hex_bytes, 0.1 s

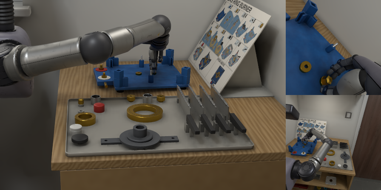R 48 508 1593, 0 100 1, -1 -1 100, 23, tips 13 21 105, 20 56 105, 5 57 105, -8 33 55. Base. Camera 549, 1 36 93, 100 -2 0

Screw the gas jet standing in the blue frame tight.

8037F98087F98077DEC567FE8337FF7FF7EE8008017ED7FF800800800800800800
